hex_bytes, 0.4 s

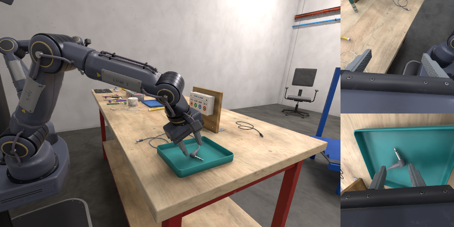R 80 257 500, 36 88 31, -78 46 -41, 48. L -418 58 957, 57 66 -49, -64 -1 -77, 110. Base. Camera 301, 1 28 96, 100 -3 0

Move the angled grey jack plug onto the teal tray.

7F67E34ED800800800340800800800800800800000800800800
